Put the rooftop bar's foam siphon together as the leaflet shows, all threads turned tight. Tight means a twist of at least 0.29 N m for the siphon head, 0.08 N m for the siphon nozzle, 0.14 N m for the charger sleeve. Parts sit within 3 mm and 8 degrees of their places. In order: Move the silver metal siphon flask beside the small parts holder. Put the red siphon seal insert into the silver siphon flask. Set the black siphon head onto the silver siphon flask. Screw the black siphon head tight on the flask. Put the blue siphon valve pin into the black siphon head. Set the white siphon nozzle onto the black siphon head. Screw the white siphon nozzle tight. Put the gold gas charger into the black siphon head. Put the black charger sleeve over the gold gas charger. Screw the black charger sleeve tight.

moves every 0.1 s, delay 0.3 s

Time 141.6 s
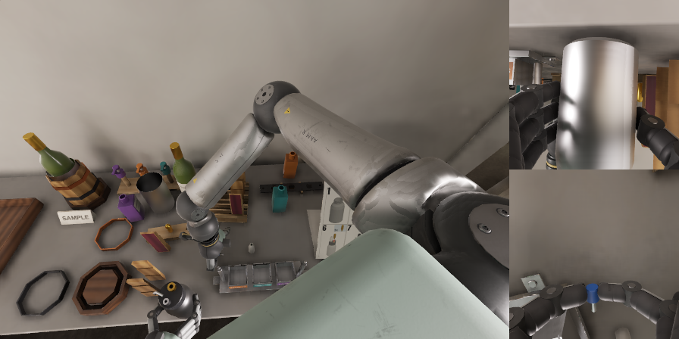C549 R467684316501600503512496599007t500485629i523592638m500510630r477588641e513561344 L449674279512540591401499514067t500545645i523462646m500461646r477463646e399608163 E470550

hold
R502494500
R502488500
R501477501
R501467501
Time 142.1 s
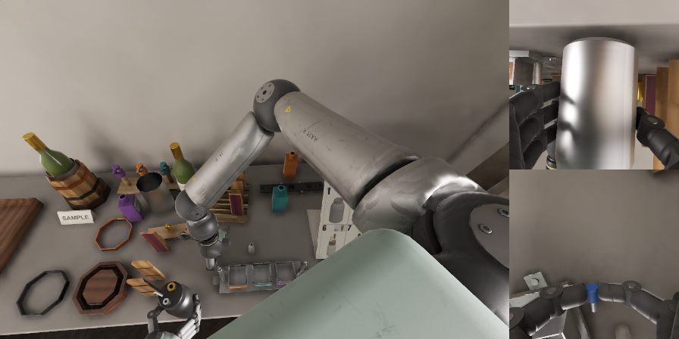C549 R468682316501600503512497599007t500485629i523592638m500510630r477588641e513560344 L449674279512540591401499514067t500545645i523462646m500461646r477463646e399608163 E470550

R500456502500501500500i500499501
R501448502500504500500
R501444502500512500500
R501444502500522500500
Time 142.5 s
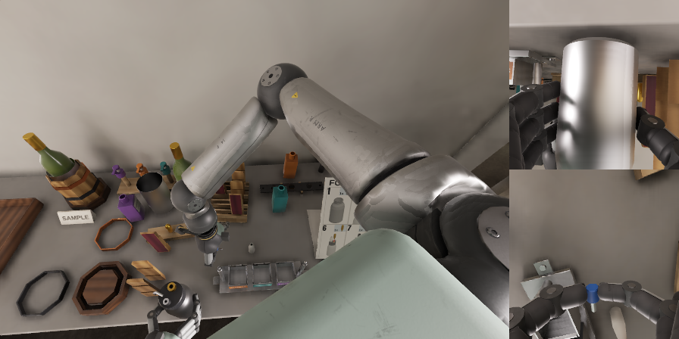C549 R467668316501600503512497599007t500485629i523592638m500510630r477588641e516550346 L449674279512540591401499514067t500545645i523462646m500461646r477463646e399608163 E470550

R501444502500533501500
R501446502501542501500
R501453502501548501500e510472497
R500463501501549502500e506470494
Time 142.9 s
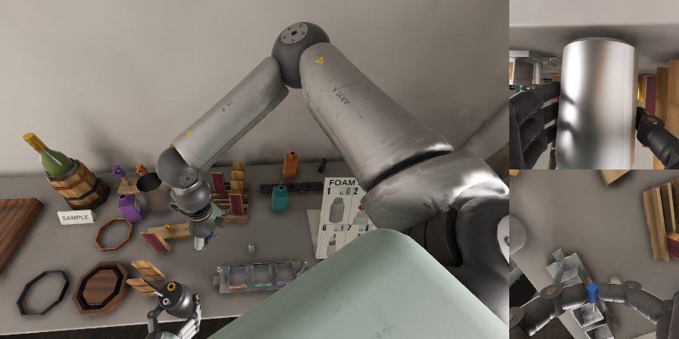C549 R467644317501600503543497590007t500485629i523590639m500510630r477588641e523536347 L449674279512540591401499514067t500545645i523462646m500461646r477463646e399608163 E470550

R500474501501550502500e505480496
R501485500500550502500e503487496
R501493500500550502500e500490496
R501498500501550502500e499498499
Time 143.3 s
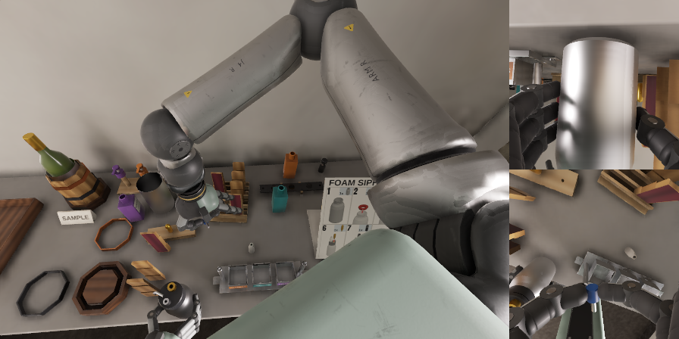C549 R467627318501600504593498538007t500485629i523590639m500510630r477588641e526525346 L449674279512540591401499514067t500545645i523462646m500461646r477463646e399608163 E470550

R501500499501550502500
R502500499501550502500e499501500
R502499500501550502500e499495498
R501499499500550502500 L501498500
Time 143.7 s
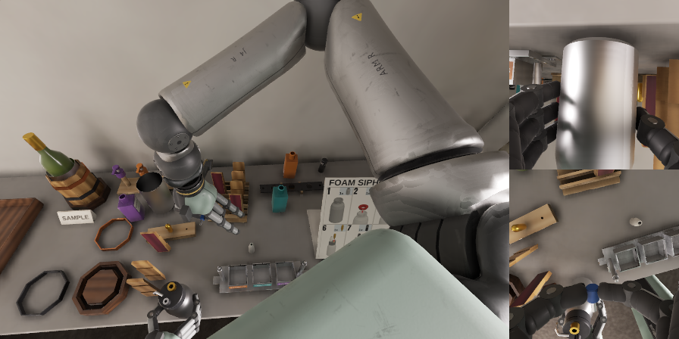C549 R467625318501600504593501464007t500485629i523590639m500510630r477588641e527523346 L449674279512540591401499514067t500545645i523462646m500461646r477463646e399608163 E470550

R501499499500550502500 L502498506
R502500500501550502500e500499500 L503498513
R502500500500550503500e503493499 L504498520
R502499499498550505500 L504498524
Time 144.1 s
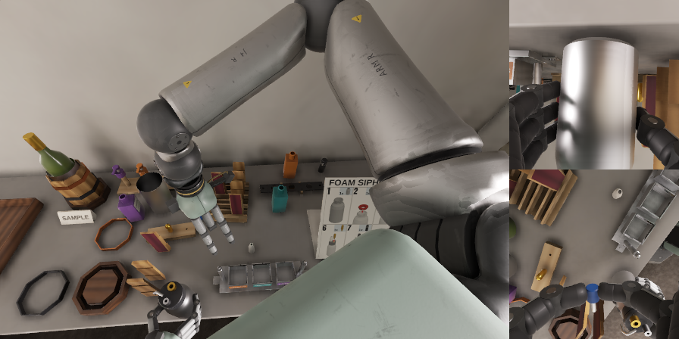C549 R467625318501600503543502410007t500485629i523590639m500510630r477588641e527524346 L449674281512540591401499514067t500545645i523462646m500461646r477463646e399609164 E470550

R502499500494550508500e526512510 L505498527
R503500500490549511500 L506498528
R504500500485549513500 L506498529
R504500500481548515500 L506498529
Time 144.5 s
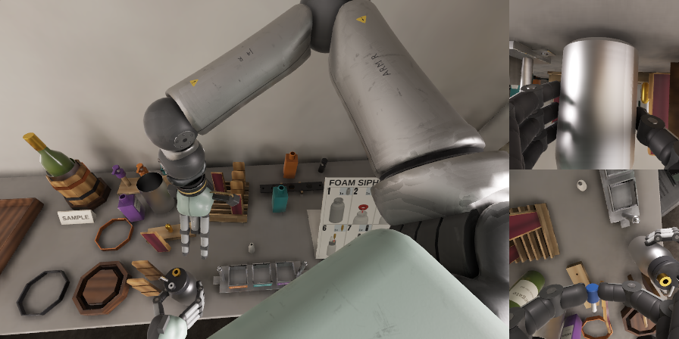C549 R467625318495600500470498405007t500485629i523590639m500510630r477588641e533525347 L451674291512539591401499514067t500545645i523462646m500461646r477463646e402614169 E470550

R503500499475547516500 L505498529
R503501499470546515500 L505498529
R502502499466544513500 L505498528
R500502498463541511500 L504498527
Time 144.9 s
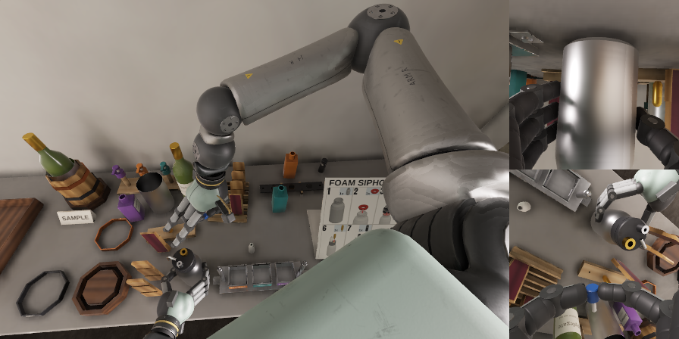C549 R467625318468593484418464454007t500485629i523590639m500510630r477588641e559539351 L453674304512539591401499514067t500545645i523462646m500461646r477463646e405621177 E470550

R496504498458538509500 L503500524
R492506498455534508500 L502500519
R488508498454529507500e519529487 L501501512
R485508497454523506500e507530491 L499502506
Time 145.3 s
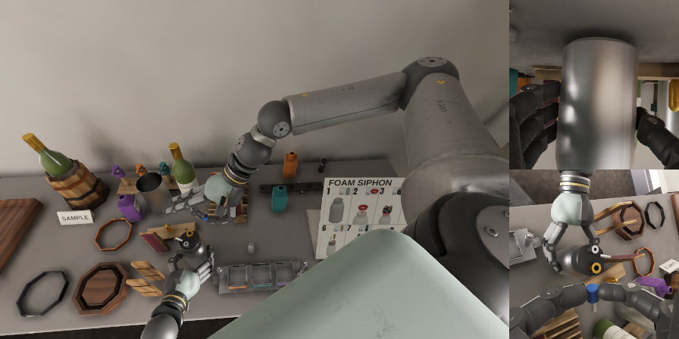C549 R466626318438571467422448536007t500485629i523590639m500510630r477588641e584556344 L454674316512540591401499514067t500545645i523462646m500461646r477463646e408626186 E470550

R482510496459516507500e497535494 L500501503
R481511495466510509500e491537495 L500500501
R482510495477505510500m500494497e485533497
R483509495487502510500e483528498 L500499499
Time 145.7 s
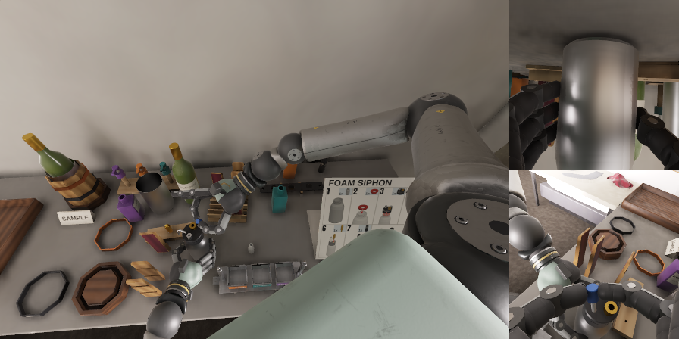C549 R460630318418537456447485584007t500485629i523590639m500510630r477588641e589570340 L455676320512540591401499514067t500545645i523462646m500461646r477463646e410627190 E470550

R486507496493500508500
R489505496497500506500
R493502497
R496501498500501501500
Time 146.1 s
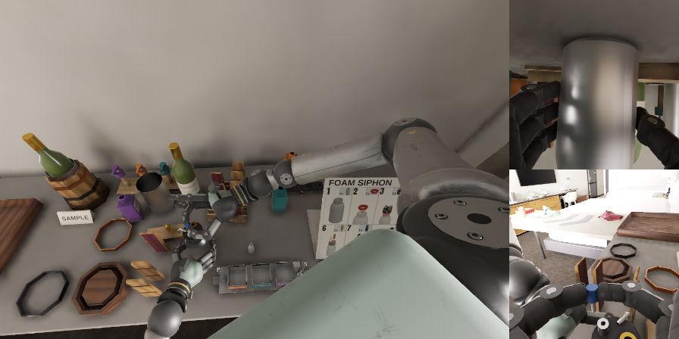C549 R453633316413513452452500588007t500485629i523590639m500510630r477588641e582582339 L455676321512540591401499514067t500545645i523462646m500461646r477463646e410628190 E470550

hold
hold
hold
hold
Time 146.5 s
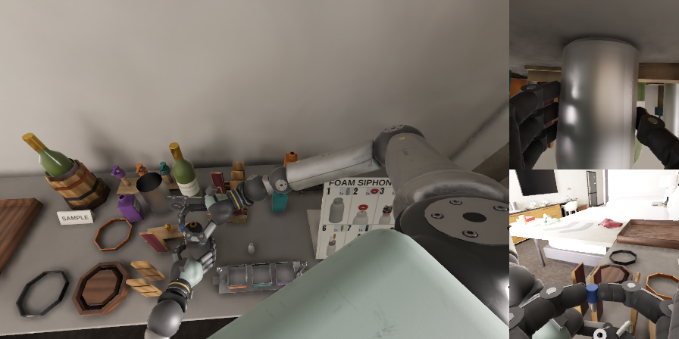C549 R450634316412510453453499588007t500485629i523590639m500510630r477588641e581584339 L455676321512540591401499514067t500545645i523462646m500461646r477463646e410628190 E470550

R500499498
R499499498
R499499498
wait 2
L500499498
hold
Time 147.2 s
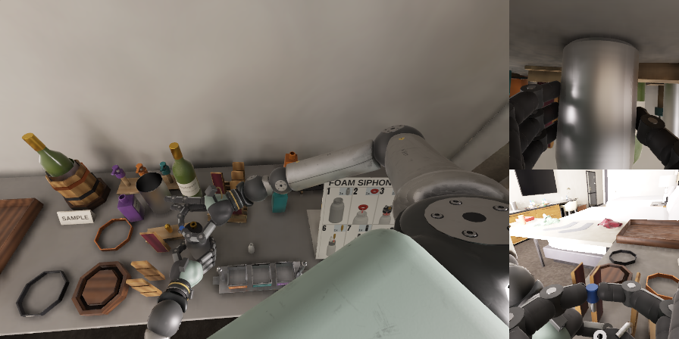C549 R450634316412511453453499588007t500485629i523590639m500510630r477588641e581584339 L455676321512540591401499514067t500545645i523462646m500461646r477463646e410628190 E470550

L500500498
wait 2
L500500499500500500500
Re495494505
Re492489508
Re491487509
Re490488508
Re490488508
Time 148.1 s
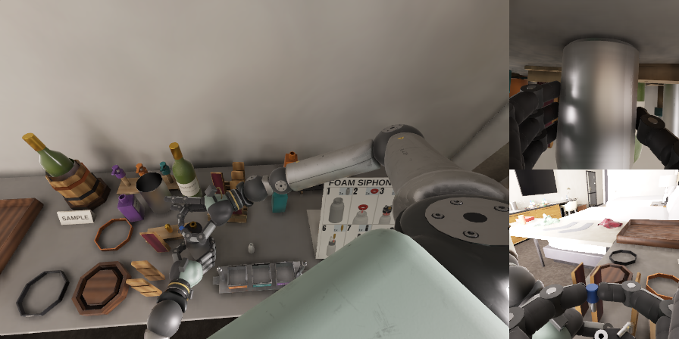C549 R450634316412511453452499588007t500485629i523590639m500510630r477588641e579582341 L455676321512540591401499514067t500545645i523462646m500461646r477463646e410627190 E470550

hold
Re495496503
hold
hold
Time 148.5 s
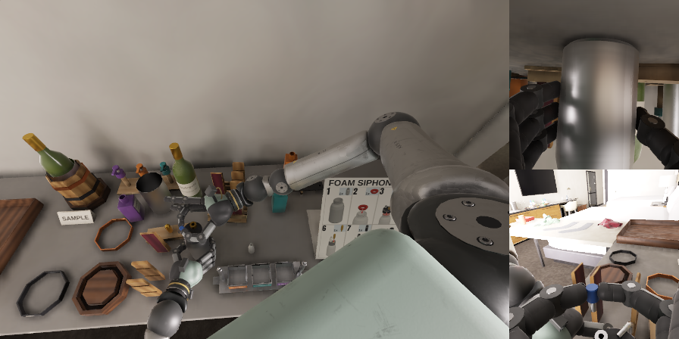C549 R450634316413511453452499588007t500485629i523590639m500510630r477588641e576577343 L455676321512540591401499514067t500545645i523462646m500461646r477463646e410628190 E470550

hold
hold
R503505503501500498500
R505511507502500495500
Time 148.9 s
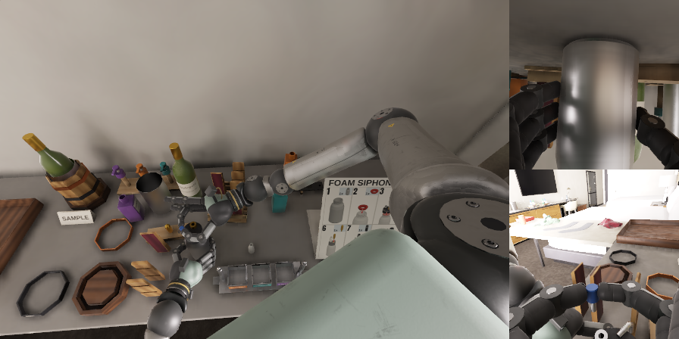C549 R450634316413511453452499588007t500485629i523590639m500510630r477588641e575577344 L455676321512540591401499514067t500545645i523462646m500461646r477463646e410628190 E470550

R504513505503500495500
R502512501503500496500
R501508499502500497500
hold
hold
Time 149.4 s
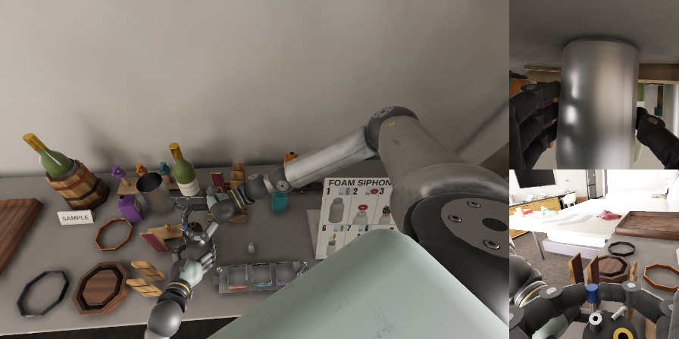C549 R451639318413517453452499588007t500485629i523590639m500510630r477588641e575576344 L455676321512540591401499514067t500545645i523462646m500461646r477463646e410628190 E470550

R500499499
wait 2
R500500499500500501500
R499501498502500502500
R498502498502500502500
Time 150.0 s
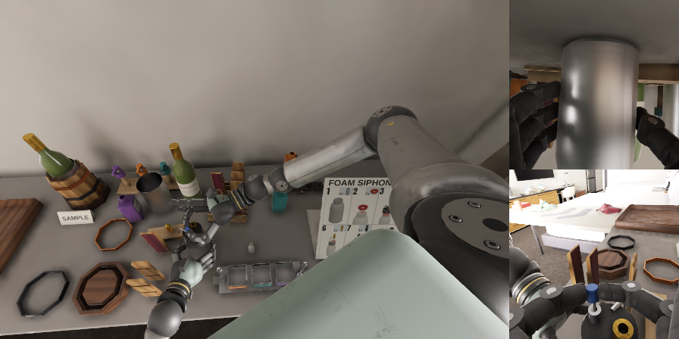C549 R452641318414519453452499588007t500485629i523590639m500510630r477588641e575576344 L455676321512540591401499514067t500545645i523462646m500461646r477463646e410628190 E470550

R498502498
hold
R499500498
R500501498
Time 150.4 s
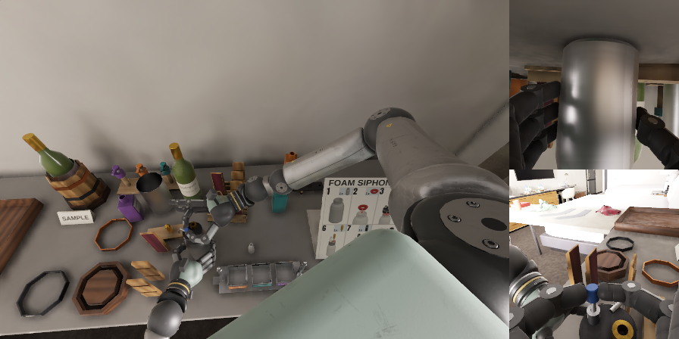C549 R451642318413518454452496588007t500485629i523590639m500510630r477588641e574577344 L455676321512540591401499514067t500545645i523462646m500461646r477463646e410628190 E470550

hold
R500500498
R499500498
R499500499500500501500
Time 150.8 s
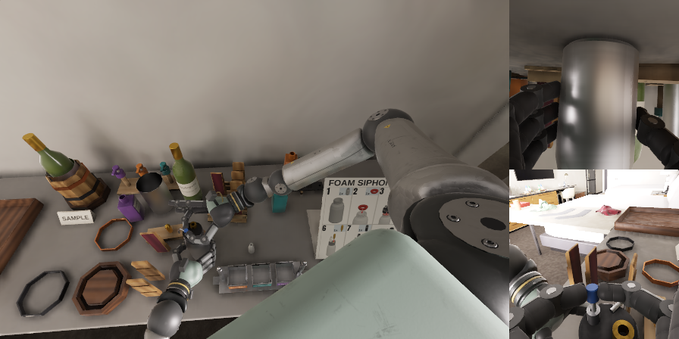C549 R451642318413518454452496588007t500485629i523590639m500510630r477588641e574578344 L455676321512540591401499514067t500545645i523462646m500461646r477463646e410628190 E470550

R500500499
R500500499499500502500
R500500499498500503500
R500500499498500503500
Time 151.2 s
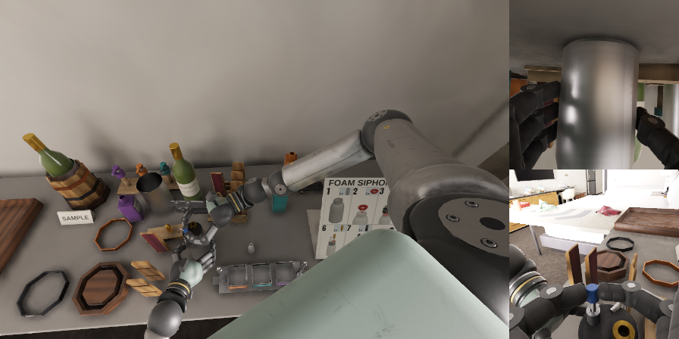C549 R451643318413517454452496588007t500485629i523590639m500510630r477588641e573578344 L455676321512540591401499514067t500545645i523462646m500461646r477463646e410628190 E470550

R501500499498500504500
R501501500498500503500
hold
hold
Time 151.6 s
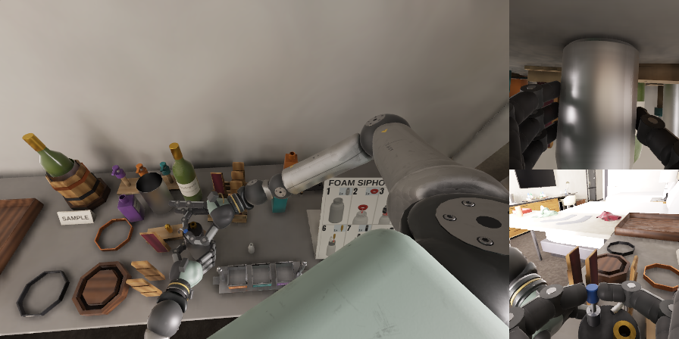C549 R451643318412511453453496588007t500485629i523590639m500510630r477588641e573581343 L455676321512540591401499514067t500545645i523462646m500461646r477463646e410628190 E470550

hold
R500499499501500498500
R500500499503500494500
R501501499503500494500
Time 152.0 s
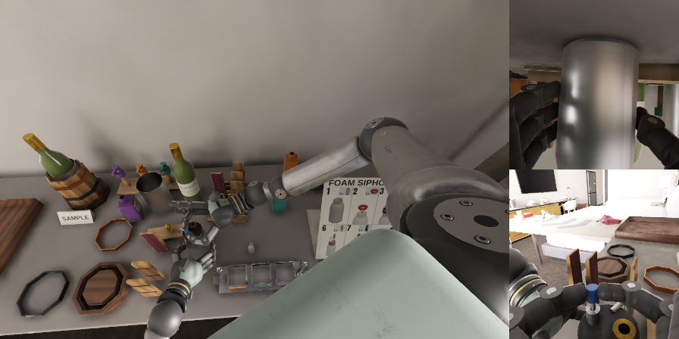C549 R451643318412510453452497588007t500485629i523590639m500510630r477588641e573582343 L455676321512540591401499514067t500545645i523462646m500461646r477463646e410628190 E470550

R501502499501500498500
R500502499
R500502499500500501500e495502501
hold
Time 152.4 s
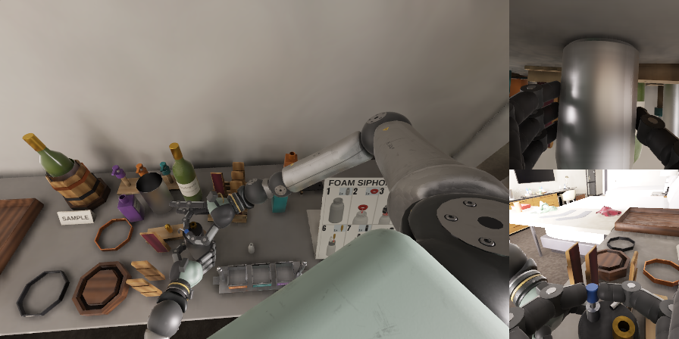C549 R451644318413517453452497588007t500485629i523590639m500510630r477588641e573579344 L455676321512540591401499514067t500545645i523462646m500461646r477463646e410628191 E470550

R500502499
hold
R500501499
hold
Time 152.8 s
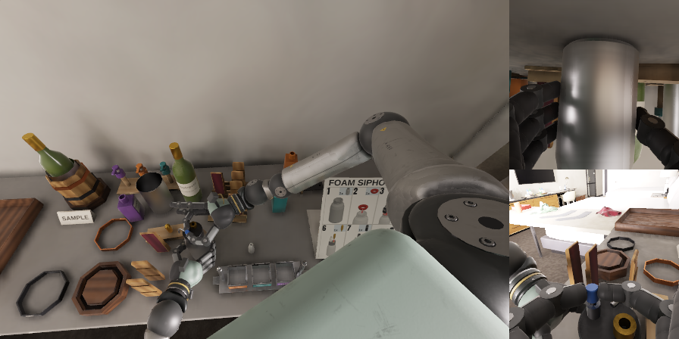C549 R451645318413516453452497588007t500485629i523590639m500510630r477588641e572579344 L455676321512540591401499514067t500545645i523462646m500461646r477463646e410627190 E470550

hold
R499500498t500502500m500496498r500502498
Rt500501500m500499499r500501499
Rt500499500m500501500r500501500
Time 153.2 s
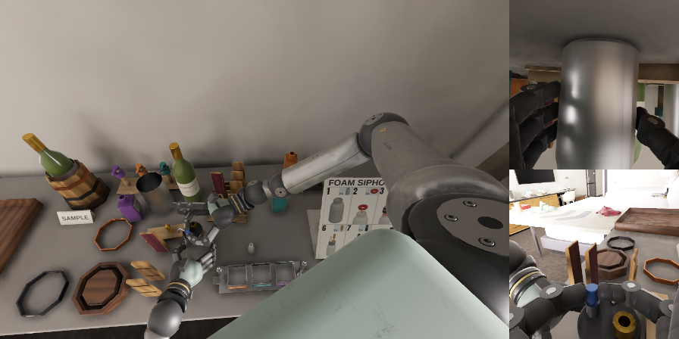C549 R451645318413516453452497588007t500485629i523590639m500510630r477588641e572580344 L455676321512540591401499514067t500545645i523462646m500461646r477463646e410628190 E470550

hold
Rt500499500m500501500
Rt500499500m500501500
Rt500496500m500503500
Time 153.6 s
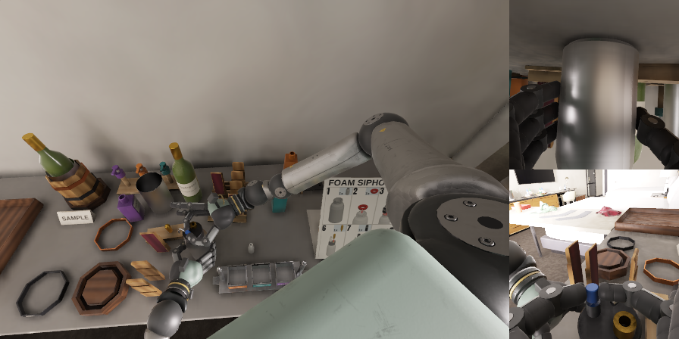C549 R451645318413516453452497588009t500484629i523590639m500511630r477587642e572580344 L455676321513540591401499514067t500545645i523462646m500461646r477463646e410628190 E470550

Rt500492501i500504497m500509500r500505497
Rt500492500i500506496r500510493
Rt500496500i500505496m500506500r500510493
Rt500500499i500505496r500507494
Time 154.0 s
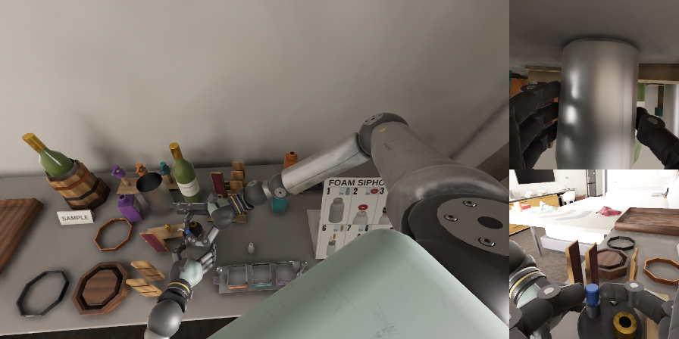C549 R451645318413516453452497588015t500481629i523591639m500514630r477589640e572580344 L455676321512540591401499514067t500545645i523462646m500461646r477463646e410627190 E470550

Rt500501500i500507494r500505496
R501498499t500501500i500507494
R501491500i500506495
R502482500r500504496
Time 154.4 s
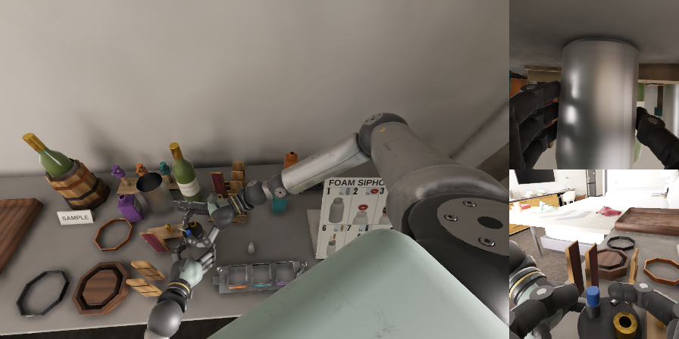C549 R451645318413516453452497588025t500478628i523597634m500520630r477596635e572580344 L455676321512540591401499514067t500545645i523462646m500461646r477463646e410627190 E470550

R504473501r500503497
R507469503
R507473503e512483501
R506480502r500503498e507487501
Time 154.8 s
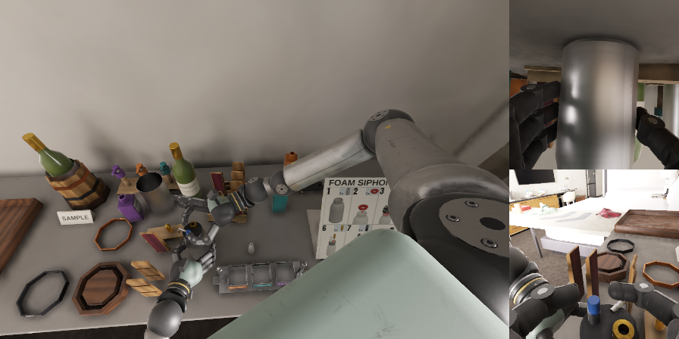C549 R452638318413516454453497588024t500478629i523603629m500520630r477599632e576576344 L455676321512540591401499514067t500545645i523462646m500461646r477463646e410627190 E470550

R503490501
Rr500503497
hold
hold
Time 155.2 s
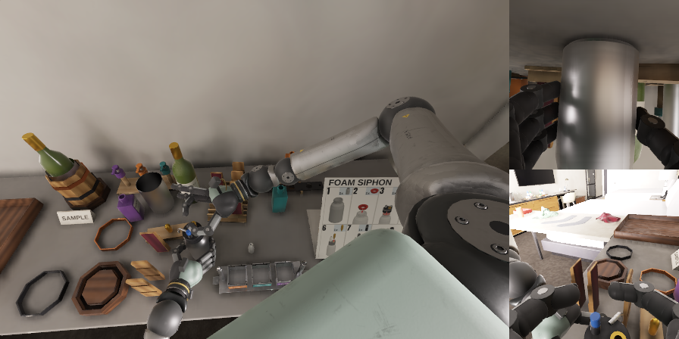C549 R454630320413516454453497588024t500478629i523603629m500520630r477601631e580570344 L455676321512540591401499514067t500545645i523462646m500461646r477463646e410627190 E470550

Rt500498502i500498501m500502502r500499500
Rt500488511i500492506m500513511r500493506
Rt500470518i500484512m500533518r500483513
Rt500457515i500477514m500542514r500476515
Rt500458507i500478512m500537506r500478512
